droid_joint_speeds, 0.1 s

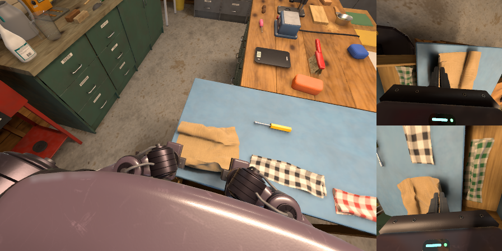R joints -11 38 -44 141 -14 -92 -20, 292 -94 952, 38 0 -93, -93 0 -38, 3. L joints -15 42 -42 143 -5 -90 -29, 293 114 951, 37 1 -93, 93 0 37, 3. Torso joints 822. Base. Camera 118 18 1518, 50 14 -86, 27 -96 0

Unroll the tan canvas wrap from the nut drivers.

[-0.24, -0.15, 0.19, -0.11, -0.39, 0.04, 0.19, 0.95, -0.07, 0.06, -0.08, -0.10, 0.01, 0.10, 0.07, 1.00, -0.003, 0.000, 0.000, 0.00]
